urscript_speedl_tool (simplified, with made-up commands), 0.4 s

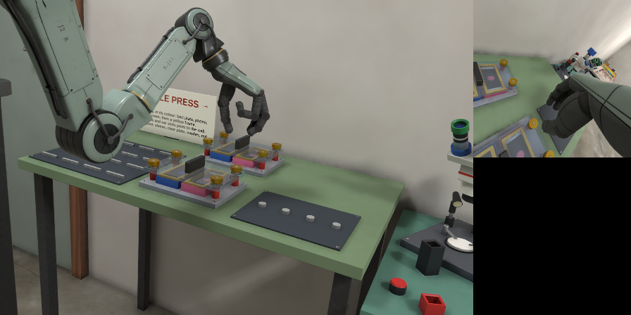R 32 267 1068, 1 100 0, 100 -1 6, 34, tips 19 29 149, 31 83 150, 8 83 150, -13 48 79. Camera 431, 3 31 95, 100 -8 0

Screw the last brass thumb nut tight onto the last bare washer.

halt
